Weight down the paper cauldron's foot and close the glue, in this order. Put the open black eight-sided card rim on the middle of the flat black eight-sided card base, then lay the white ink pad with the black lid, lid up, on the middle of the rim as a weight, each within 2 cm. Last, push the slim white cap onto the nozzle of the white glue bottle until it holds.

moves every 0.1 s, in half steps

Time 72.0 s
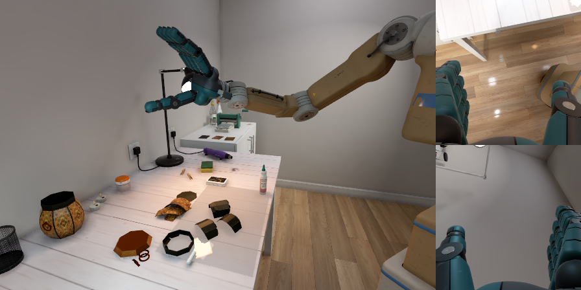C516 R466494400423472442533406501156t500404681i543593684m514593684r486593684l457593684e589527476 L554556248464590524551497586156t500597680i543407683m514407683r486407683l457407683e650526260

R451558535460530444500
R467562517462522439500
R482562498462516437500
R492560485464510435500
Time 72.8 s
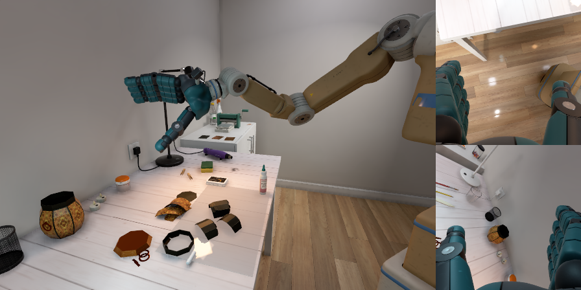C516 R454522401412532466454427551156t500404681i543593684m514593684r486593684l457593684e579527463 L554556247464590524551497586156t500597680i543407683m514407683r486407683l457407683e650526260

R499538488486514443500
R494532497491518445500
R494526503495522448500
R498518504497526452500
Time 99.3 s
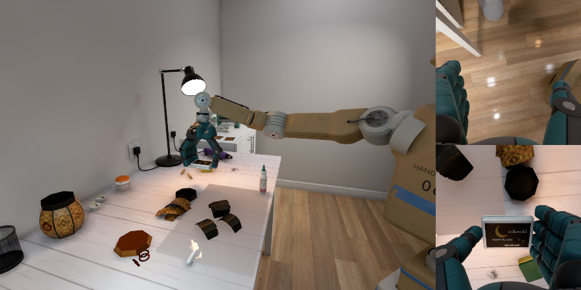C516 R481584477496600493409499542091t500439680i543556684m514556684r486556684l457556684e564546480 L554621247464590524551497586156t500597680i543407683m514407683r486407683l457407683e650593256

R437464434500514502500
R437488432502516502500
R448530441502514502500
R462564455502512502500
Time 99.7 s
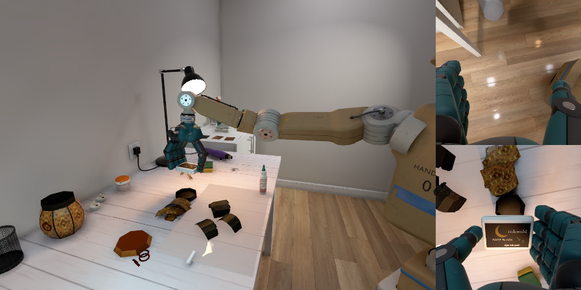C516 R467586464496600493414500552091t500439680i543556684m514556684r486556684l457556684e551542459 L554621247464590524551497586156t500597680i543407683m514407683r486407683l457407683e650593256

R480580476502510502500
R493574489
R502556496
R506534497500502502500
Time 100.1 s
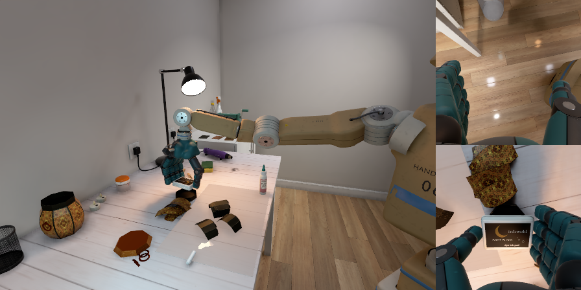C516 R464601462496600494416500555091t500439680i543556684m514556684r486556684l457556684e549547454 L554621248464590524551497586156t500597680i543407683m514407683r486407683l457407683e650593256

R506512499
hold
hold
hold
R508504497
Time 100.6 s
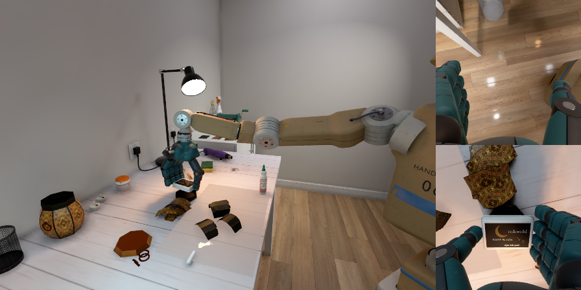C516 R464602462495600494417499555091t500439680i543556684m514556684r486556684l457556684e549548454 L554621247464590525551497586156t500597680i543407683m514407683r486407683l457407683e650593256

R508514497
R508520497
R508518497
R508514497
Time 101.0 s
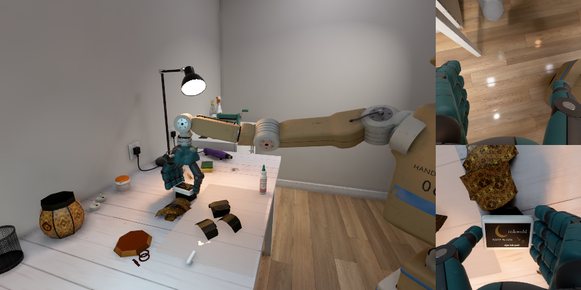C516 R464607461496600494417499555091t500439680i543556684m514556684r486556684l457556684e550550454 L554621247464590525551497586156t500597680i543407683m514407683r486407683l457407683e650593256

R508508497
R508506499
R508504499
hold
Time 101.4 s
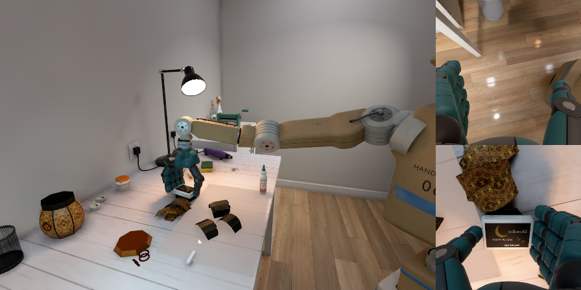C516 R464609461495600494417499555091t500439680i543556684m514556684r486556684l457556684e550551454 L554621247464590525551497586156t500597680i543407683m514407683r486407683l457407683e650593256

R508496497t500508500i500497500m500496500r500496500l500497500
Rt500503500i500499500m500499500r500499500l500499500
Rt500499500i500501500m500501500r500501500l500501500
Rt500499500i500502500m500502500r500502500l500502500
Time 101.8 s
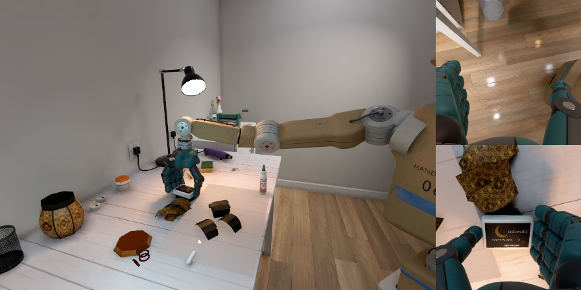C516 R464609461495600494417499555092t500439680i543556684m514556684r486556684l457556684e550551454 L554621247464590525551497586156t500597680i543407683m514407683r486407683l457407683e650593256

Rt500498500i500502500m500502500r500502500l500502500
Rt500497500i500503500m500503500r500503500l500503500
Rt500494500i500506500m500506500r500506500l500506500
Rt500493500i500507500m500507500r500507500l500507500
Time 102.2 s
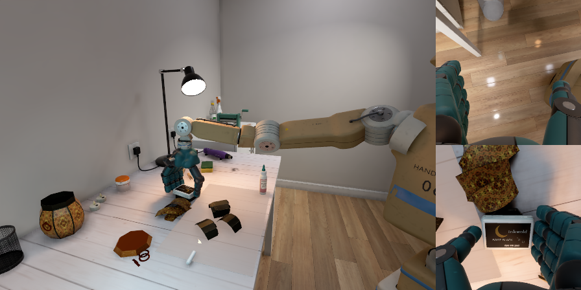C516 R464609461495600494417499555096t500437680i543559684m514559684r486559684l457559684e550551454 L554621247464590525551497586156t500597680i543407683m514407683r486407683l457407683e650593256

Rt500495500
hold
Rt500499500
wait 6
R510490499
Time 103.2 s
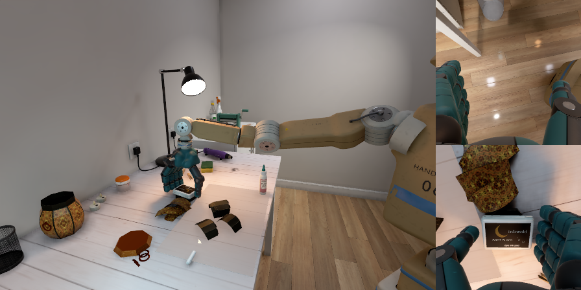C516 R464609461495600494417499555107t500432680i543565684m514565684r486565684l457565684e550551454 L554621247464590525551497586156t500597680i543407683m514407683r486407683l457407683e650593256

R510486499
R508480499
R508476495
R509468489502496502500
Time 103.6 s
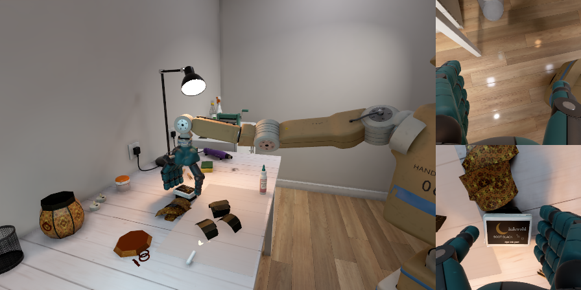C516 R464606461495600494417499555107t500432680i543565684m514565684r486565684l457565684e550550455 L554621247464590525551497586156t500597680i543407683m514407683r486407683l457407683e650593256

R508462481502488502500
R510460463502474500500
R512464441502460500500
R513470424504452502500
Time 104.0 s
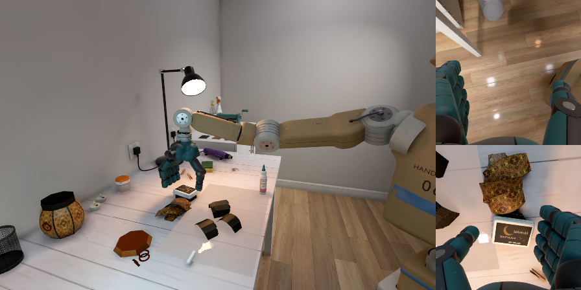C516 R465599453495600495408498538107t500432680i543565684m514565684r486565684l457565684e550551454 L554621247464590524551497586156t500597680i543407683m514407683r486407683l457407683e650593256

R512476418504448502500
R512482412502446500500
R513486410502448500500
R513488408502448500500
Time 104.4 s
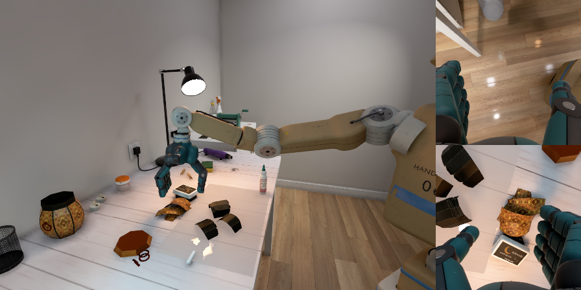C516 R467595435496600497400496499107t500432680i543565684m514565684r486565684l457565684e548555447 L554621247464590525551497586156t500597680i543407683m514407683r486407683l457407683e650593256

R513492408502448498500
R513494406504448498500
R513496404502448500500
R513498404502448500500
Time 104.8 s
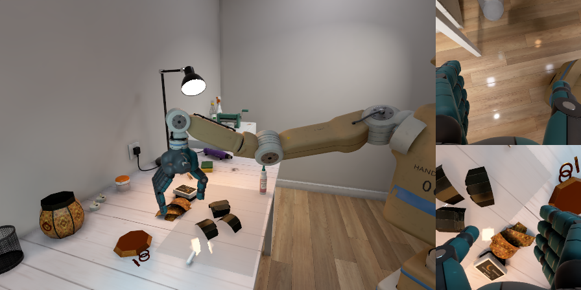C516 R468595414498600498409497459107t500432680i543565684m514565684r486565684l457565684e546557435 L554621247464590524551497586156t500597680i543407683m514407683r486407683l457407683e650593256

R513498406502448500500
R515500406502448500500
R515502408502448500500
R513504408502448500500
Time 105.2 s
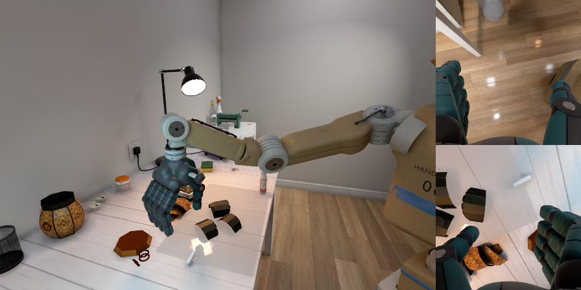C516 R470596394499600499432498426107t500432680i543565684m514565684r486565684l457565684e545558420 L554621247464590524551497586156t500597680i543407683m514407683r486407683l457407683e650593256

R512504412502448500500
R513504422502454500500
R510504439500462500500
R508504459500476500500
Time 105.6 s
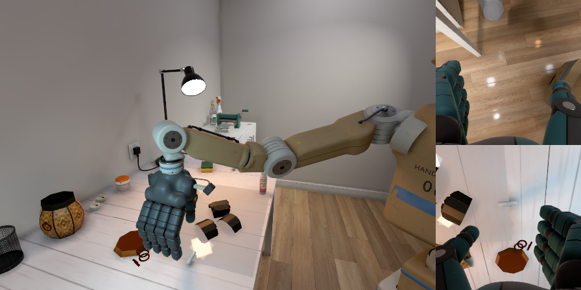C516 R472597378500600500459500409107t500432680i543565684m514565684r486565684l457565684e546555407 L554621247464590525551497586156t500597680i543407683m514407683r486407683l457407683e650593256

R508504477500490500500
R507502489
R506498499498500502500
R504496504
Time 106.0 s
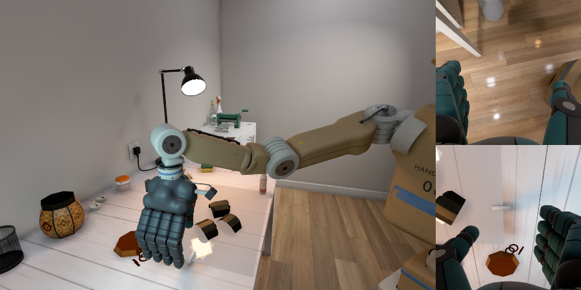C516 R472599373500600500467500406107t500432680i543565684m514565684r486565684l457565684e546555405 L554621247464590525551497586156t500597680i543407683m514407683r486407683l457407683e650593256

hold
Rt500501501
Rt500518506i500495504m500495504r500495504l500495504
Rt500548509i500478510m500478510r500478510l500478510
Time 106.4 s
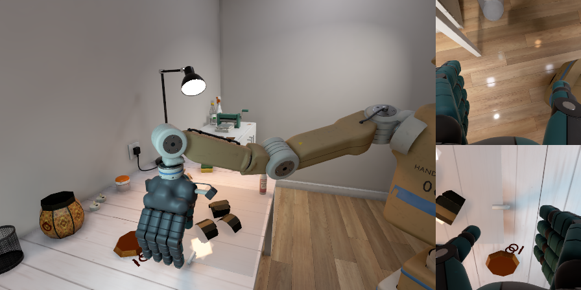C516 R472599373500600500467500406105t500434681i543564684m514564684r486564684l457564684e546555405 L554621247464590525551497586156t500597680i543407683m514407683r486407683l457407683e650593256

Rt500577502i500462512m500462512r500462512l500462512
Rt500596483i500459508m500459508r500459508l500459508
Rt500585473
Rt500559473i500486500m500486500r500486500l500486500
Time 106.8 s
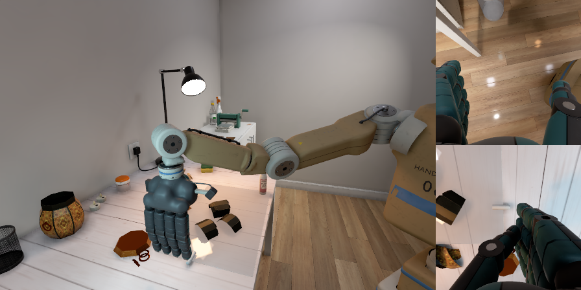C516 R472599373500600500467500406000t500513683i543526696m514526696r486526696l457526696e546555405 L554621247464590525551497586156t500597680i543407683m514407683r486407683l457407683e650593256

Ri500494500l500494500
Rt500530480i500490499m500494500r500494500l500490499
Rt500526482m500493500r500493500
R507502509t500527480i500486498m500493500r500493500l500486498
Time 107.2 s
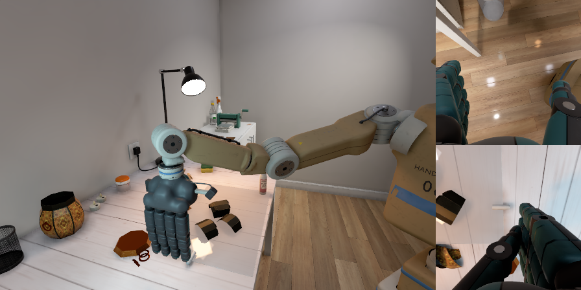C516 R472599373500600500467500406000t500518682i543531698m514531698r486531698l457531698e546555405 L554621247464590525551497586156t500597680i543407683m514407683r486407683l457407683e650593256

R512510519t500526481i500484498m500495500r500495500l500484498
R517520531t500527479i500484498l500484498
R518526536
R515530531t500528478
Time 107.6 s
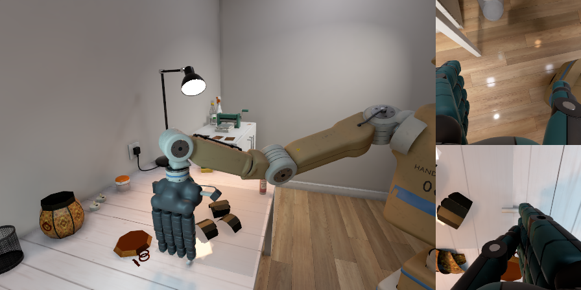C516 R475604379499600500467500406000t500517682i543529698m514530698r486530698l457529698e547563411 L554621247464590525551497586156t500597680i543407683m514407683r486407683l457407683e650593256

R510528517t500529476i500485498m500488499r500488499
R505524506t500528477i500486498m500487498r500487498l500486498
R504522502t500529476m500488499r500488499
R504516502i500487498m500491499r500491499l500487498
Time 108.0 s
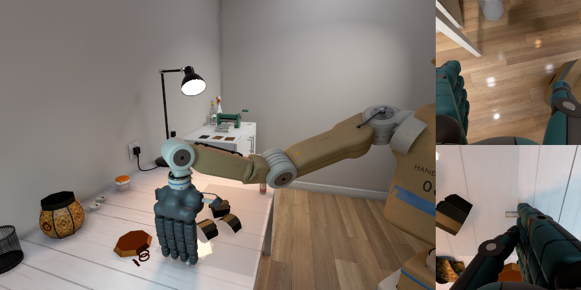C516 R475610380500600500467500406000t500515682i543527697m514527697r486527697l457527697e549567413 L554621247464590525551497586156t500597680i543407683m514407683r486407683l457407683e650593256

R504510502t500529476m500493499r500493499
R504508502t500528477i500492499m500490499r500490499
R504510502t500529476i500490499m500491499r500491499
Rt500525478i500488498
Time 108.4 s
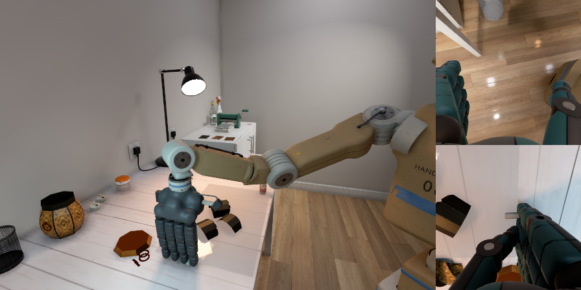C516 R475611380499600499467499406000t500514681i543526697m514526697r486526697l457526697e549567413 L555621247464590525551497586156t500597680i543407683m514407683r486407683l457407683e650593256

Ri500486498m500490499r500490499
R504506504i500484497l500489498
Ri500483497
R505504506i500483497
R505496506i500482496e499484488 L502486502e490490503
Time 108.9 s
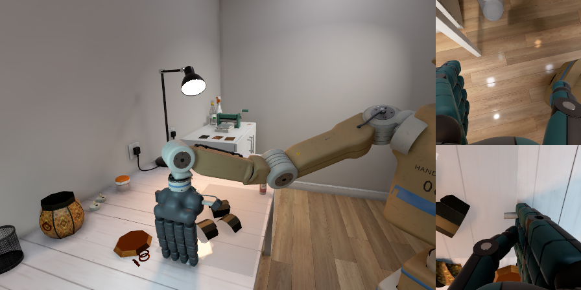C516 R475611380500600499467499406000t500512681i543524697m514524697r486524697l457524697e549567413 L554621247464590525551497586156t500597680i543407683m514407683r486407683l457407683e650593256

R505482506i500480496e501468488 L502472502e490474505
R505464506i500479495e503450486 L502456502e491458507
R504446502i500478495e501436486 L502448502e489450507
R506442501i500476494e500434484 L502444502e488448505
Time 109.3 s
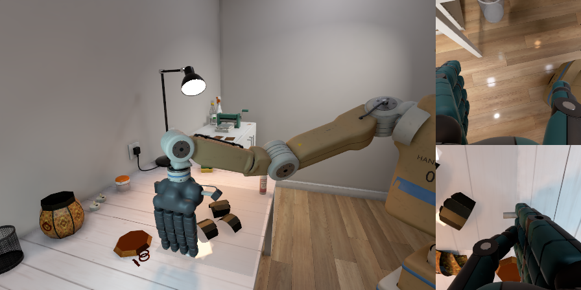C516 R475604381500600500467500406000t500512681i543523697m514523697r486523697l457523697e549560413 L554613247464590525551497586156t500597680i543407683m514407683r486407683l457407683e650586256

R504450502i500475494m500492499r500492499e501436486 L502450500e489452507
R504456502i500474493e501440486 L502456500e491454507
R504458500i500473493e501440486 L502460502e491456509
R504458500i500471492e501440486 L502460502e491456509
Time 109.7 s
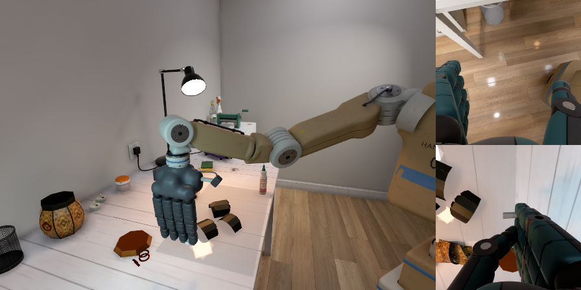C516 R475593380500600500467500406000t500511681i543523697m514523697r486523697l457523697e550549412 L554602247464590525551497586156t500597680i543407683m514407683r486407683l457407683e649576257

R504456502i500470491e501438486 L502456502e491454507
R504456502i500469491e501438486 L502456502e491454507
R504458502i500468490m500492499r500492499e501440486 L502458502e491456507
R506460501i500467490e501442486 L502462500e491456507
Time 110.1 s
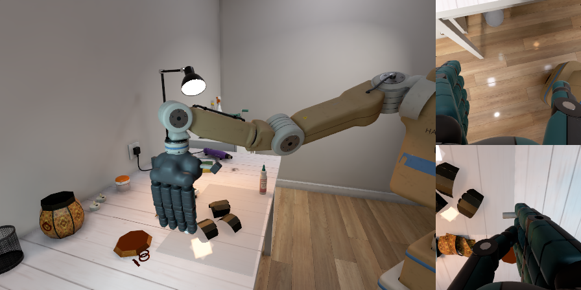C516 R475585381500600500467500406000t500511681i543522697m514522697r486522697l457522697e551539412 L554593247464590525551497586156t500597680i543407683m514407683r486407683l457407683e650567257

R506464501e501442486 L502464500e491456509
R504472502i500467489e501444486 L502472502e491462511
Ri500466489
Rm500492499r500492499
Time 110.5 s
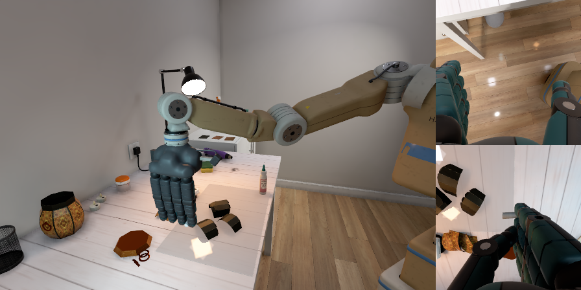C516 R475581380500600500467500406000t500511681i543522697m514522697r486522697l457522697e551531411 L554589247464590524551497586156t500597680i543407683m514407683r486407683l457407683e650560259

Ri500465489l500493499
hold
Ri500465488
Ri500465489m500494499r500494499
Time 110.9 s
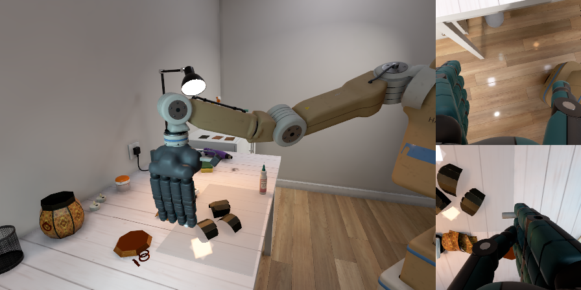C516 R475581380500600500467500406000t500510681i543521697m514521697r486521697l457521697e551532411 L554589247464590525551497586156t500597680i543407683m514407683r486407683l457407683e650561259

R506496503
R506496503500502500500
R507494505500504502500m500495499r500495499
R511492507503508508500i500466489
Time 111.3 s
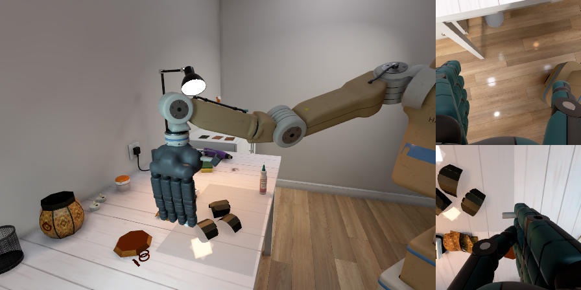C516 R475580381498600501465500406000t500510681i543521697m514521697r486521697l457521697e552532412 L554589247464590525551497586156t500597680i543407683m514407683r486407683l457407683e650561259

R517492512504514516500
R522492518504520522500i500465489
R529492525505528528500
R535494531505532532500
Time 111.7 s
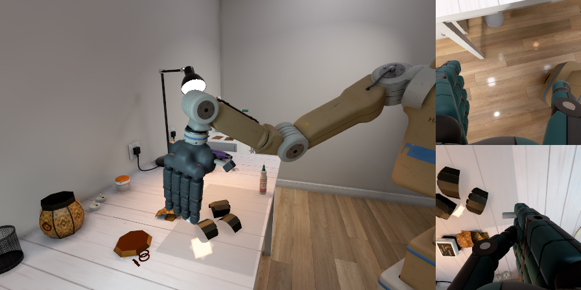C516 R479579385483598505452496412000t500510681i543521697m514521697r486522697l457521697e557547419 L554589247464590525551497586156t500597680i543407683m514407683r486407683l457407683e650561259

R539494534505532534500
R542494536503532534500t500530478
R542496538499530536500
R542496540497530536500
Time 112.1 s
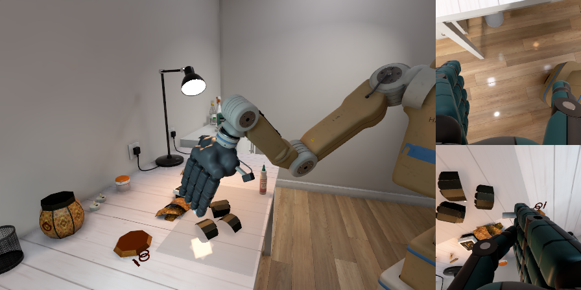C516 R488578393456589514434479428000t500511681i543521697m514522697r486522697l457521697e569564427 L554589247464590525551497586156t500597680i543407683m514407683r486407683l457407683e650561259

R544496542497530536500
R544496544496528539500
R546498544494526539500
R547498546492526539500
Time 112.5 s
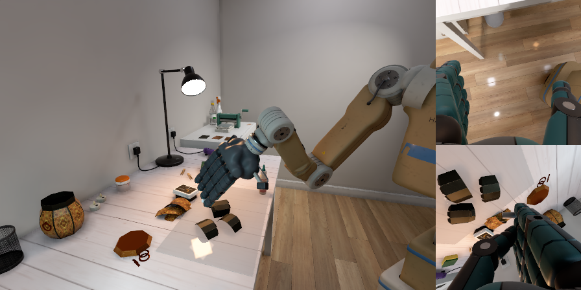C516 R498578403436574521430456443000t500511681i543521697m514522697r486522697l457521697e586578432 L554589247464590525551497586156t500597680i543407683m514407683r486407683l457407683e650560259

R547496548490524541500
R549498550490524541500
R551498549488522541500
R551498551486518544500t500530479
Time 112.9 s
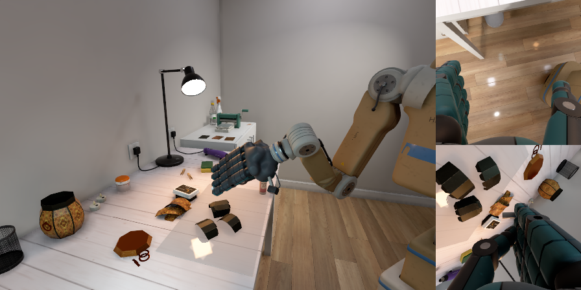C516 R508577413420554527440431460000t500511681i543521697m514522697r486522697l457521697e610590434 L554589247464590525551497586156t500597680i543407683m514407683r486407683l457407683e649560259

R551498553486516544500
R554498555484516544500
R554498557482514546500
R556500559482510546500i500464489
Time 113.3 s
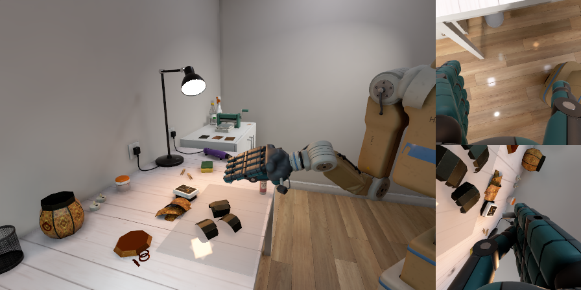C516 R518576424411533532459413474000t500511681i543521697m514522697r486522697l457521697e641595436 L554589247464590525551497586156t500597680i543407683m514407683r486407683l457407683e649560259

R560500561482508544500
R562500564482506544500
R561500566482504544500
R561502566484500540500
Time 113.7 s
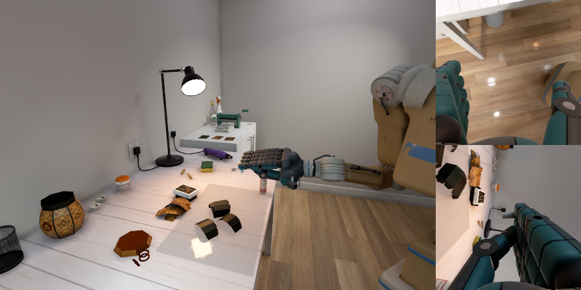C516 R532576439406504534492401490000t500511681i543522697m514522697r486522697l457522697e669589444 L555589247464590525551497586156t500597680i543407683m514407683r486407683l457407683e649560259

R565504568487498533500
R567502572489498527500
R569500574492500517500
R570500576
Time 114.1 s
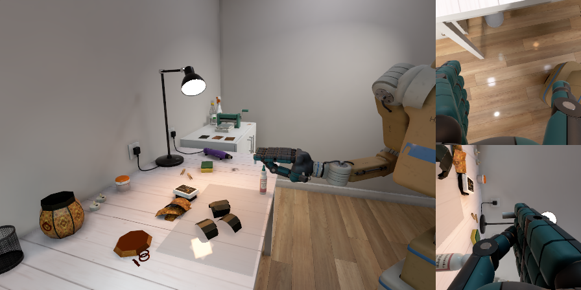C516 R545575453406491533509400497000t500511681i543522697m514522697r486522697l457522697e685576459 L554589247464590525551497586156t500597680i543407683m514407683r486407683l457407683e649560259

R565500570i500464489
R556502563
R541504546
R525506530
